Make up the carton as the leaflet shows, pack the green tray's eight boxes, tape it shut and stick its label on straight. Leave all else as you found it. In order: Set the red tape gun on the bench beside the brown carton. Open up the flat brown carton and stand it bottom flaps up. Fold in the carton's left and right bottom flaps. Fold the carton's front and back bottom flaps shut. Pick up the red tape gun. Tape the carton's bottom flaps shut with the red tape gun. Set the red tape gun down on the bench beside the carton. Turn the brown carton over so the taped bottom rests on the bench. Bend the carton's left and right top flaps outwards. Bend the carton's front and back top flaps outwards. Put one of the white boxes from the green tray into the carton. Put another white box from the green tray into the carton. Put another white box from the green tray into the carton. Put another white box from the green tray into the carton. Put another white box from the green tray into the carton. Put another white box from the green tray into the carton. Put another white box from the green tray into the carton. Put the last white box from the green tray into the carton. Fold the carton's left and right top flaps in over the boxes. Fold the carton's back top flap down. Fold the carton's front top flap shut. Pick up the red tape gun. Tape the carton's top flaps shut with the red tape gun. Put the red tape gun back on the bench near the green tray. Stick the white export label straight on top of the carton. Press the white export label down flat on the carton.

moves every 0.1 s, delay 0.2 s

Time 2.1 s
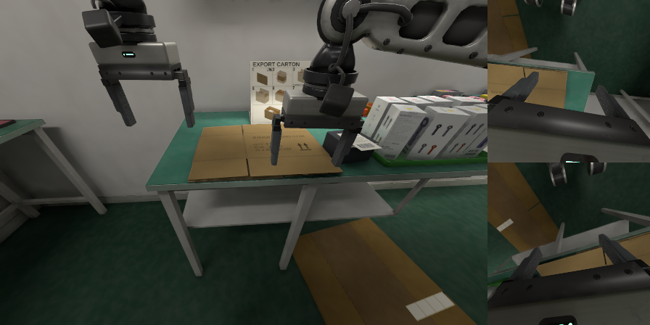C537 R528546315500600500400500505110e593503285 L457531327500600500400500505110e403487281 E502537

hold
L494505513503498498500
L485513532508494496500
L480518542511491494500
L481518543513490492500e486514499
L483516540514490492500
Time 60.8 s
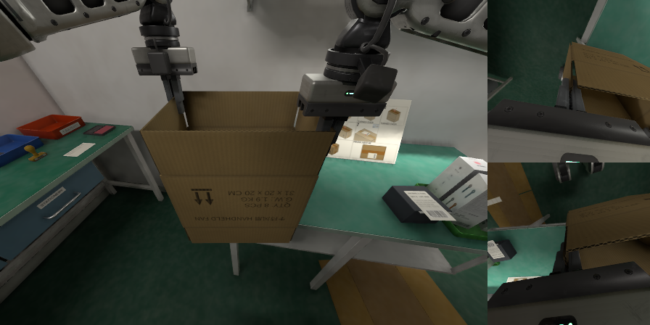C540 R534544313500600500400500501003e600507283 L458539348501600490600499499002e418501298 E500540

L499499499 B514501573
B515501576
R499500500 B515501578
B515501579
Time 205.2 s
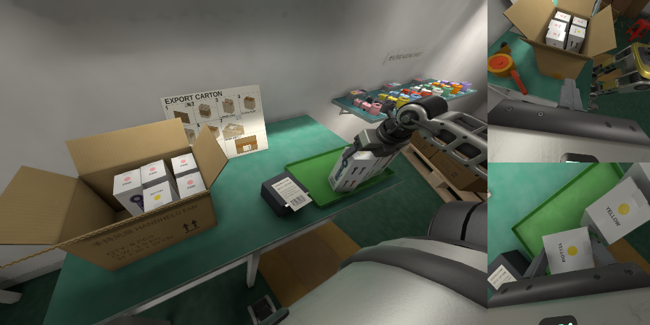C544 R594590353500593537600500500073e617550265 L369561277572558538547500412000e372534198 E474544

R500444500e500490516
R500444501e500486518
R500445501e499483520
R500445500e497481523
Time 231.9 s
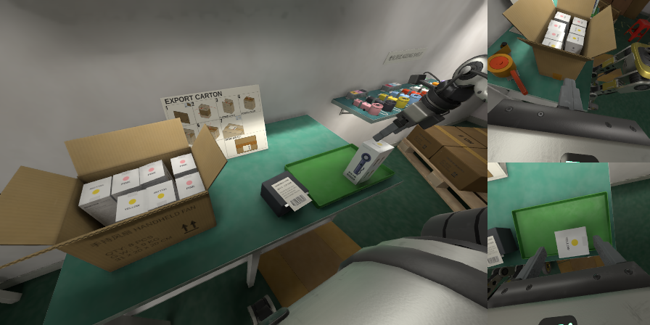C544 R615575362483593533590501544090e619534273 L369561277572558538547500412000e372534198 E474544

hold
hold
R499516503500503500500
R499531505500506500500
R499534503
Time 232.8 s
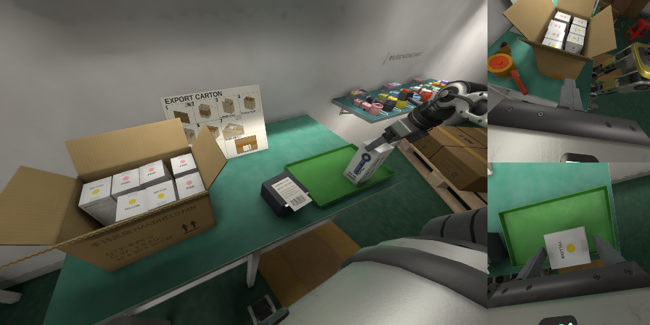C544 R616588364486593534592500539090e619534273 L369561277572558538547500412000e372534198 E474544

hold
hold
R500499500500501500497
R500500500500501500496
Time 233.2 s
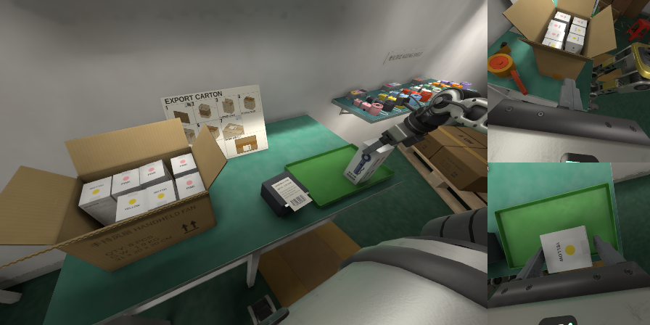C544 R616591364486593534592500539090e619534273 L369561277572558538547500412000e372534198 E474544

R500500499
R500500499500500500497
R500500500
R500500500500500500497
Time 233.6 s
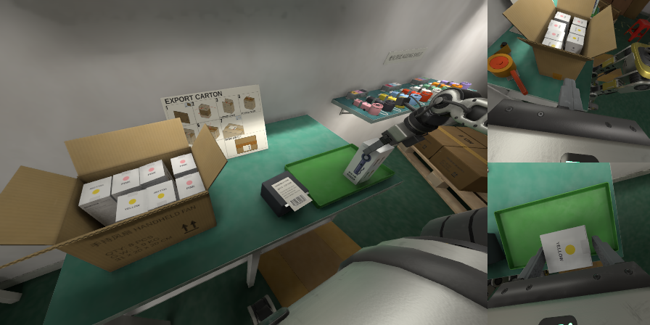C544 R616591363486593534592500539083e619534273 L369561277572558538547500412000e372534198 E474544

hold
R500500500500500500497
hold
R500500500500500500497
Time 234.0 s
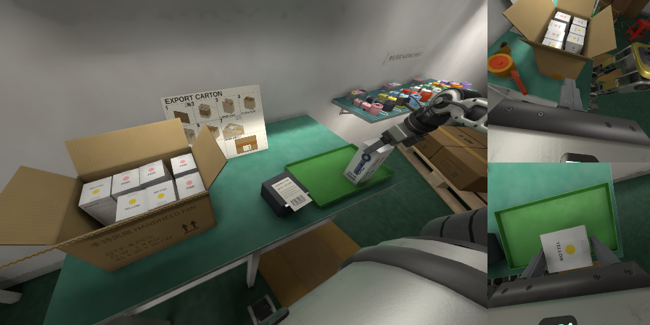C544 R616591363486593534592500539077e619534273 L369561277572558538547500412000e372534198 E474544

hold
R500500500500500500497
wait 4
R500477500500500500496e500503500
R497456503501499501509
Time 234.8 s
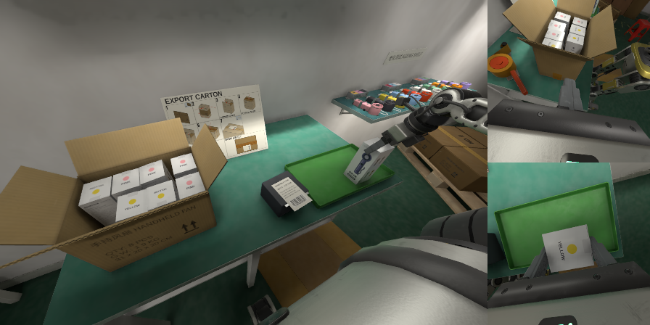C544 R616591363486593534592500539073e619534273 L369561277572558538547500412000e372534198 E474544

R481461517505497504500
R464477531509495507500
R456484536511494509500
R454485533512493509500
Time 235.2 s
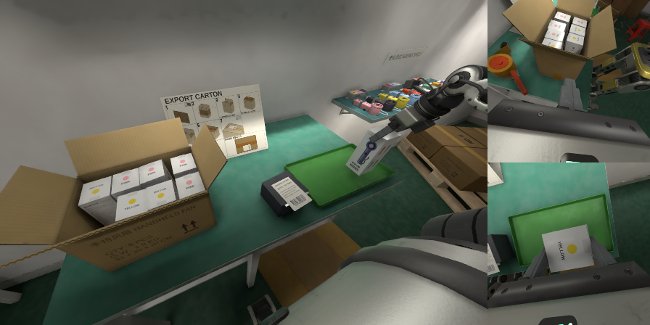C544 R612578366483591537591501541073e619534275 L369561277572558538547500412000e372534198 E474544

R452484530513493510500
R450483528513492510500
R449483524513491510500
R448482520513491510500
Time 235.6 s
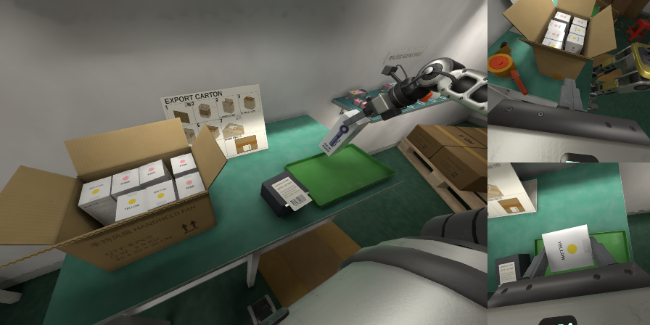C544 R592571381466580550586505550073e616532282 L369561277572558538547500412000e372534198 E474544

R448481515514491510500
R448481510514491510500
R448480505513490510500
R448479501513489510500
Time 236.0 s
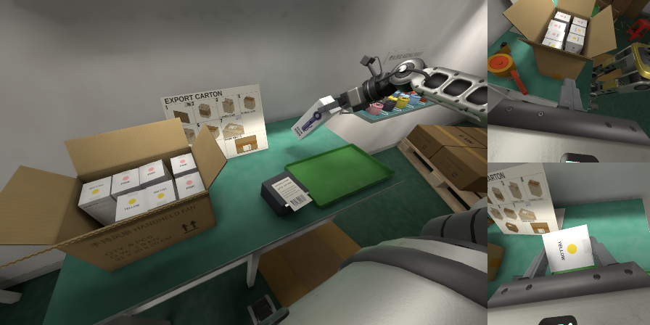C544 R569564391448562558578506563073e614530288 L369561277572558538547500412000e372534198 E474544

R447478496513489509500
R447478492512489508500
R448477487511488507500
R450477483511489506500
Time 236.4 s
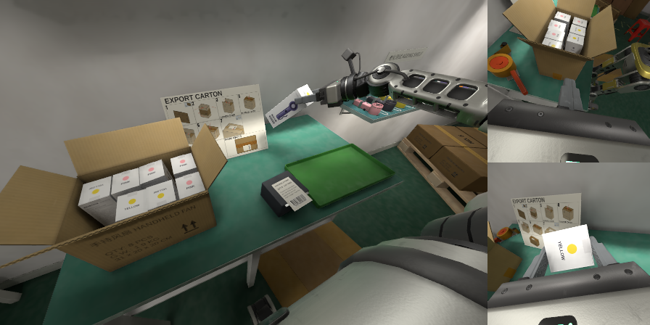C544 R546555392431542559566503575073e611529293 L369561277572558538547500412000e372534198 E474544

R451477479510489505500e494494509
R452478477509489504500e493492510 Le499496500
R454478474508489503500
R455478472507489501500
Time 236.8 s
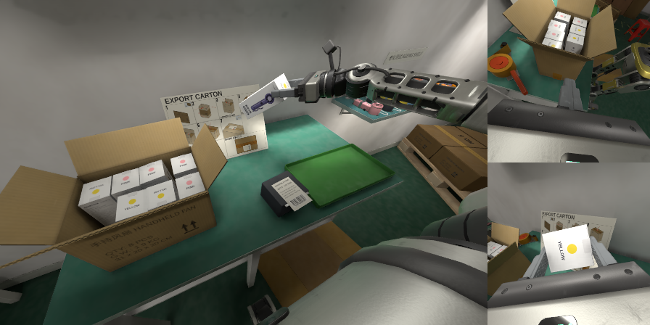C544 R523546385418526551552495585073e609528297 L369561277572558538547500412000e372534198 E474544

R456478471506489500500
R457478469505490499500e488487512
R458479468505490497500
R459479467504490496500
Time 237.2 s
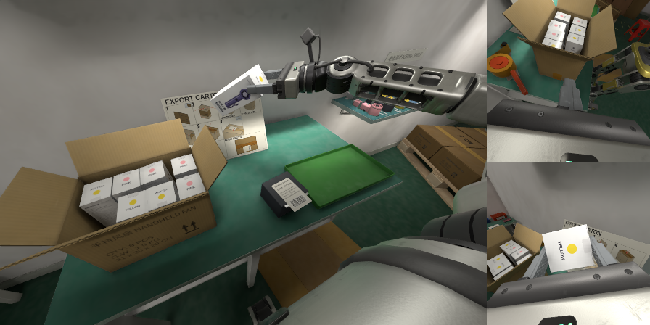C544 R503537374410520539537486592073e605525303 L369562277572558538547500412000e372534198 E474544

R460481465503491495500
R460482465503491494500
R460483465502491493500e474462510
R461485464501491491500e470458507
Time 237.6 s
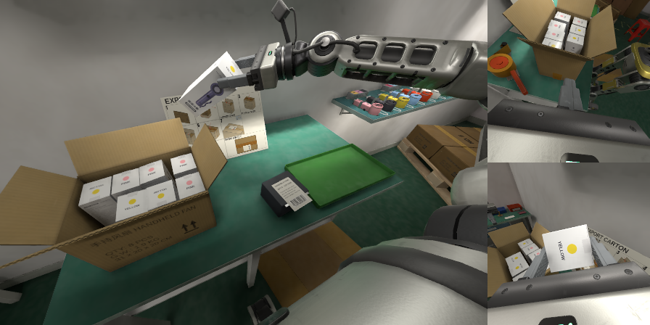C544 R484527359407525527522479595073e598515308 L369561277572558538547500412000e372534198 E474544

R461486464501492490500
R461489464500492489500
R461491464500492487500
R461492464499492486500
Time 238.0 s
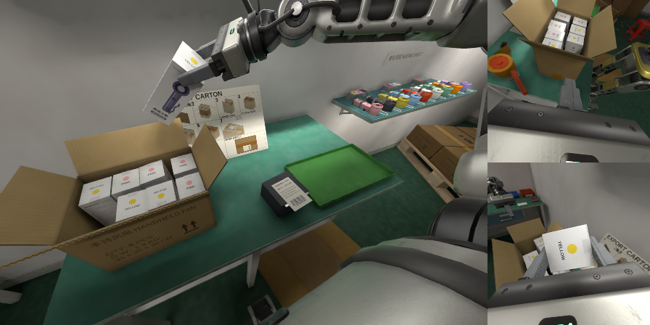C544 R466521343409538515505475597073e585497312 L369561277572558538547500412000e372534198 E474544

R461495464499493485500
R461499464499493485500
R462503465499493484500
R463506467499493484500e441486490
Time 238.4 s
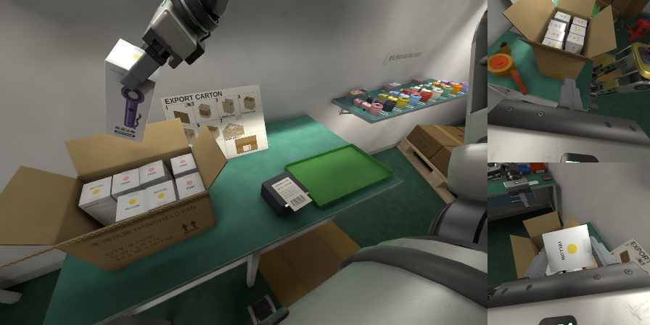C544 R448518327419558503488478597073e564482312 L369561277572558538547500412000e372534198 E474544

R462510468499493484500e439492488
R462514469498493484500e437500488
R463519470498493484500
R464523472499494485500
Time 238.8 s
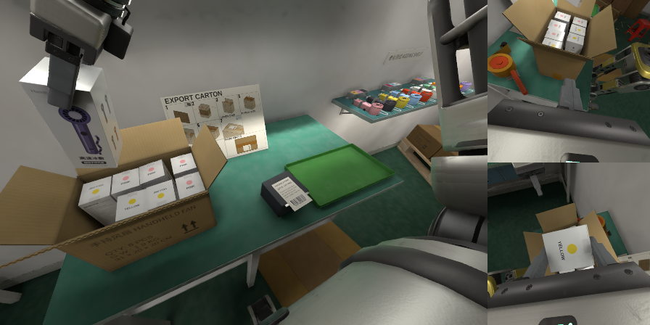C544 R431521313437577494473485595073e538476308 L369561277572558538547500412000e372534198 E474544

R467524474499495487500
R472522479499496489500
R481515487500497493500
R490508493500498497500
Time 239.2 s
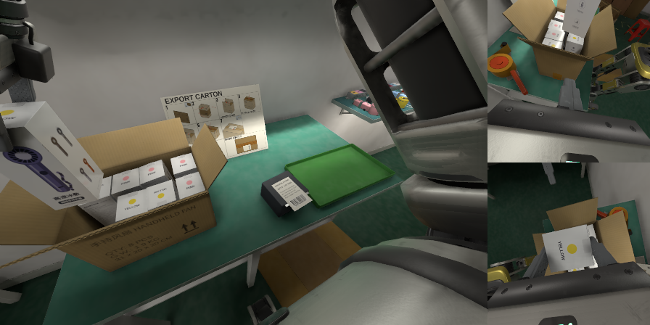C544 R415531300458590486461496592073e510481302 L369561277572558538547500412000e372534198 E474544

R496502498
hold
R500499501
hold
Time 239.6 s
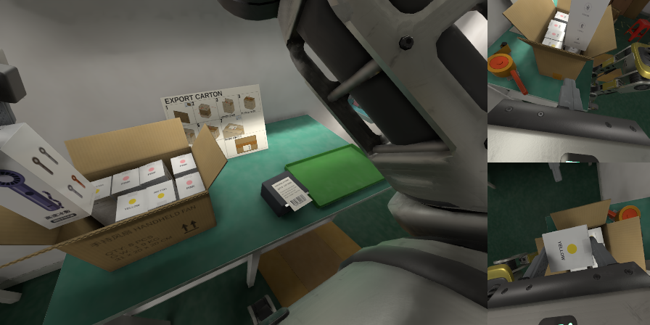C544 R410536296466593484458500591073e500487298 L369561277572558538547500412000e372534198 E474544

hold
R501518501500501499500
R502537501
R502544500
R501542500e497510506
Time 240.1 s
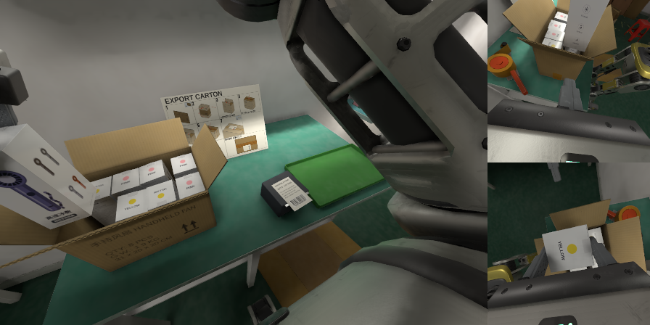C544 R410539296466593485458500591073e500488299 L369561277572558538547500412000e372534198 E474544

R500542499
R500542499
R501543500
R501544500e495525511
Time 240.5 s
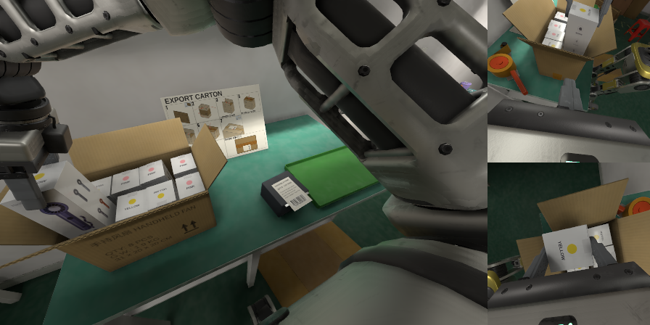C544 R410559296466593485459500591073e499493302 L369561277572558538547500412000e372534198 E474544

R501542500e496529513
R500537500e496527510
R500530500e497523507
R500523500e497519505
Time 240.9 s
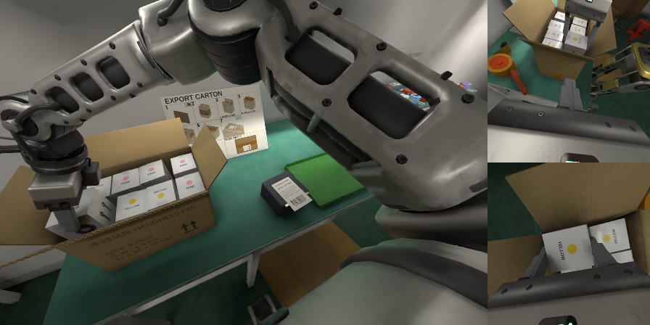C544 R410578296466593485459500591073e497503306 L369561277572558538547500412000e372534198 E474544

R501514500e498511503
R501506500500500500510e500505502
R500502500500500500507e499502500
hold
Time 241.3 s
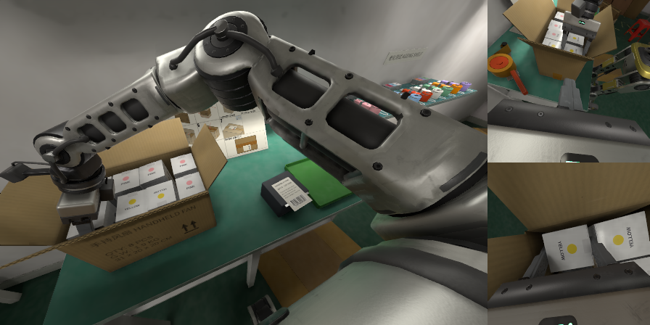C544 R410589296466593485459500591073e496512309 L369561277572558538547500412000e372534198 E474544

hold
hold
R501499500
hold
hold
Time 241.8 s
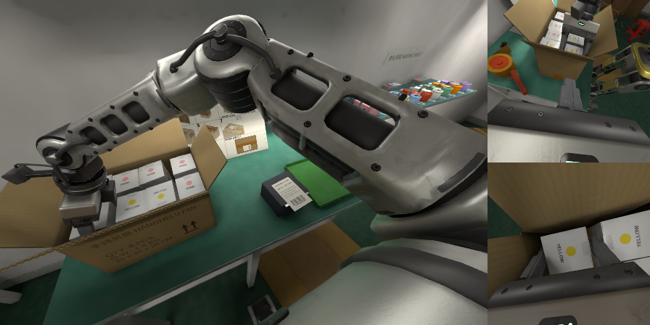C544 R410590296466593485459500591080e496512309 L369561277572558538547500412000e372534198 E474544

hold
E508499
E532497
E562495
E584494
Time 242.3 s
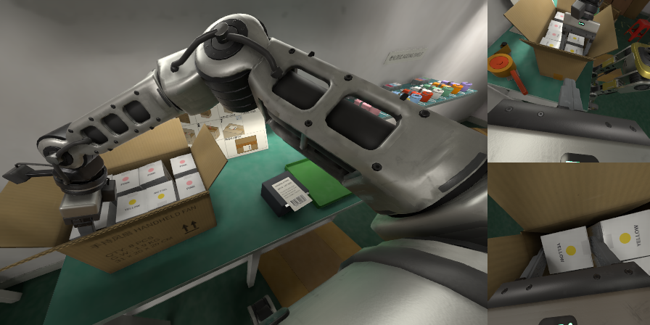C544 R411590297466593485459500591080e496512309 L369561278572558538546500411000e372534199 E475544

E587494
E567495
hold
hold
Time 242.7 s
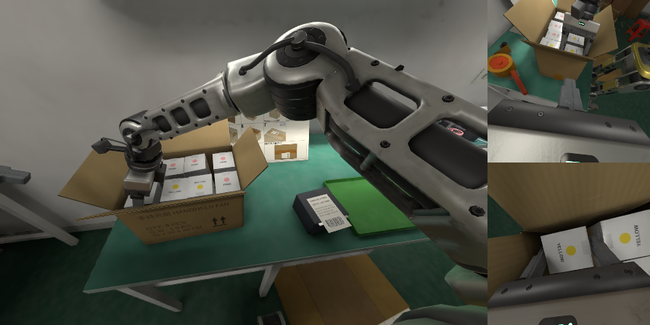C543 R435590319463593496489500599080e520513305 L390561314580558514517500402000e368534238 E492543

hold
hold
hold
hold
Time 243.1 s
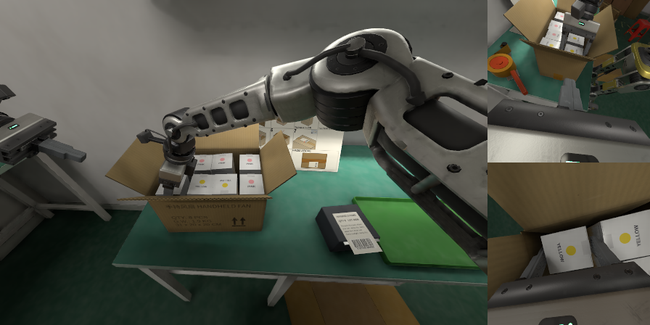C542 R447590327463593501502500600080e530513301 L402561327582558503504500400000e370535255 E500542

hold
R500476500
R501454500500500500497 L500500501499499500540
R510452500499500501500 L502500504495496502540
R519461501497500501497 L503500508490492503540
R526467503497500502500 L504500510488491504500
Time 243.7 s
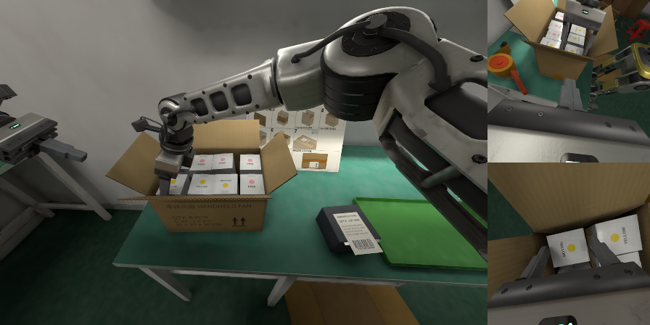C542 R447580327463593501502500600077e531507300 L402561328582558504505499400004e370535255 E500542

R529471503497500503497 L505501509487491504500
R532473503497500503500 L505500508488490503500
R534476504498500503497 L505500508488490503500
R536479504498500504500 L505500507488490503500
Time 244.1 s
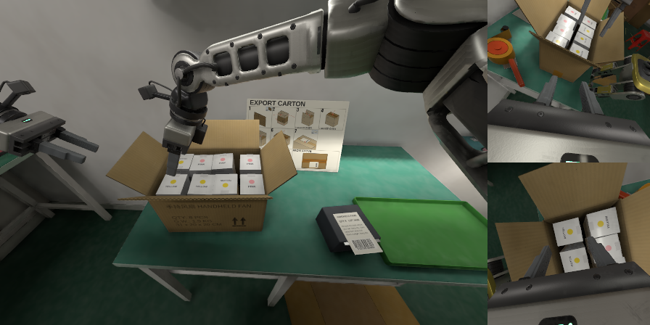C542 R458565327460591497502504600071e545500300 L403562331578563503518483403044e372535259 E500542

R537481504498500504497e540494494 L504500507488490502500
R538483504498500504500e539497493 L504499506488491502500
R539486504498500505497e540501492 L504499506488491502500
R539489505498500506500 L505499506488490501500
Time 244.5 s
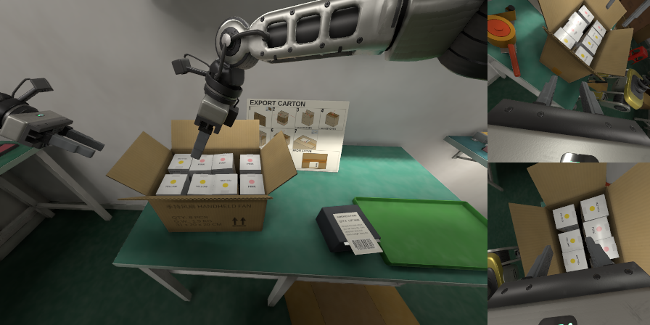C542 R474555329454589495502507600065e562496298 L405562335575566503533467412044e373534262 E500542

R540491505499500506497 L504498506488490501500
R540493504499500506500 L503498506488490501500
R541495505499501506497 L504499506488490501500
R541498505500501507500 L504498506489490501500
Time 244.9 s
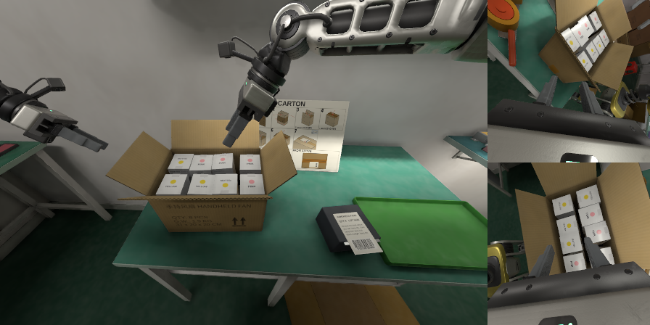C542 R491549331446584493501509600059e580498294 L407561337573569501546452425044e374534265 E500542

R540501504500500508497 L504498506489489500500
R540504505501500509500e533517481 L504498506488489500500
R539507505501501509497 L503498506487489500500
R538511504501501510500 L504498506488489500500
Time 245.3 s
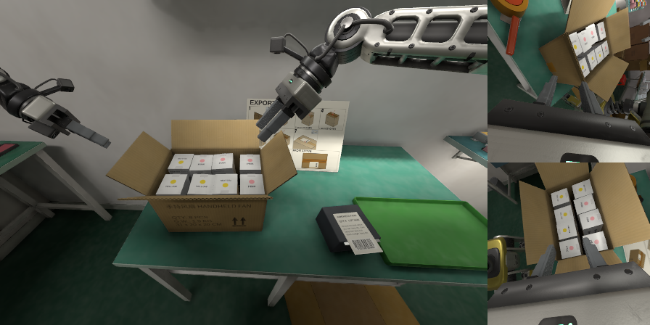C542 R509548333437578494501509600053e597506287 L409560340572569501558441444044e376533269 E500542

R537514504501501511497 L504499506488488500500
R533520503502501512500 L505499506487488499500
R527526501503501513497 L506499506487488499500
R516531499503502514500 L508500505488488499500
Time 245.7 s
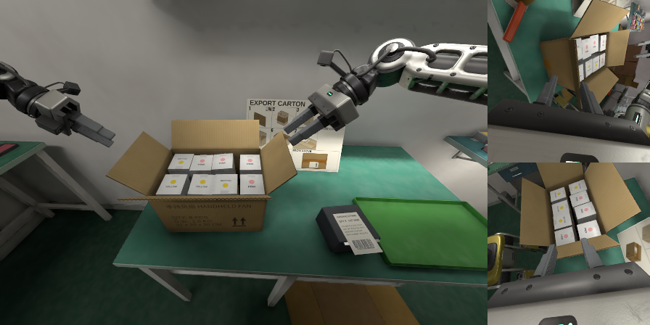C542 R527553334426567496502507600047e610516278 L411560342572570500566432467044e378533272 E500542

R504535497503502513497 L508501505490489499500
R489534494503501511500 L508503504492492499500
R480530493503501509497 L508503503494495500500
R485518496502501505500 L505502501497497500500
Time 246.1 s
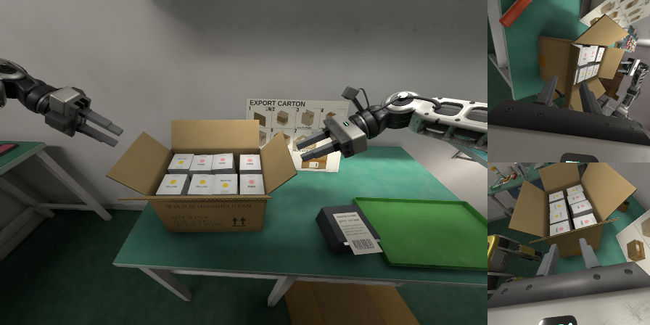C542 R534566334414550501503503600041e616528271 L414559345573568500568427492044e379533274 E500542

R495506498500500501497
R500500499500500500500e499496502
R500499500500500500497
hold
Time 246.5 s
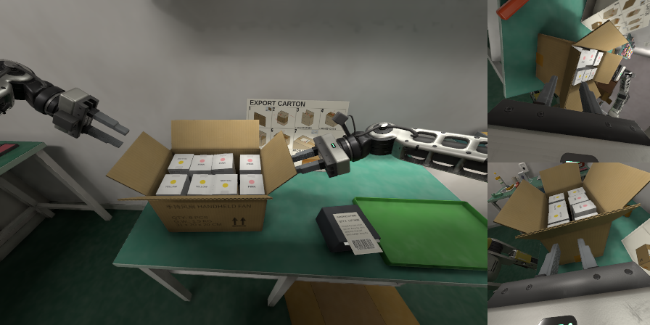C542 R528574332410543503504500600035e616534271 L416560346573568500568427500044e379533274 E500542

R500500500500500500497
R496497500500500498500 L503503500
R486488500500500493497 L512511500
R477481500500500489500 L518517501
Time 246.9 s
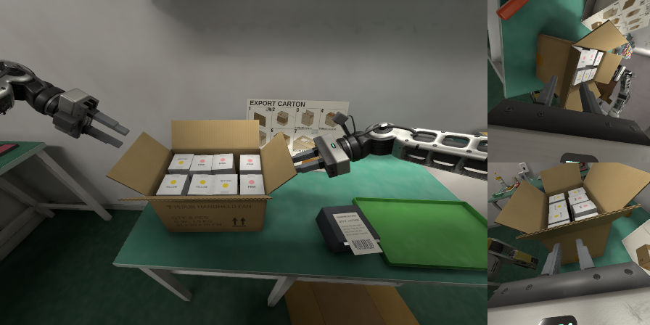C542 R529574332410543503504500600029e616533271 L416561346573568500568427500044e379533274 E500542

R473481500500500487497 L520519501
R470486500499500487500 L522514500500500503500
R467494500499500488497 L526500500500500510500
R467505499500500488500 L529487501500500515500
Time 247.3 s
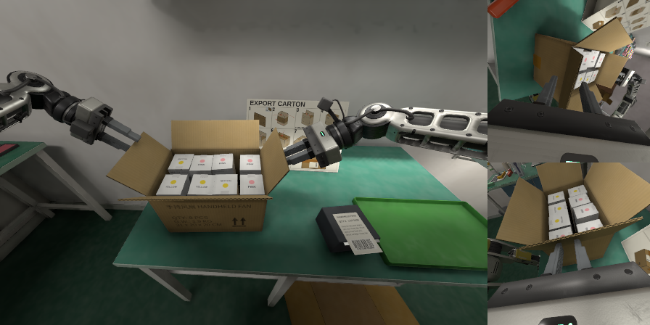C542 R520568332417555503504500600023e612525277 L423567346573568500568427500044e379535274 E500542

R470516500500500488497e470478523 L530485500500500517500e509481514
R476525500500500489500 L530489500500500518500
R487533500500501491497 L527496500500500518500
R496532500500501493500 L526501501500500517500
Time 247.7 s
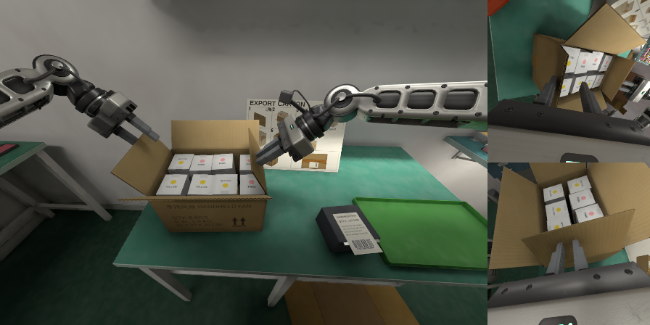C542 R506569332428570502503500600017e600515288 L435564346558582500582442500044e382531278 E500542

R502522500499500496497 L526505501499500517500
L526508501499500517500
R504504501500500499497 L525512500500501517500
L525516500500501516540
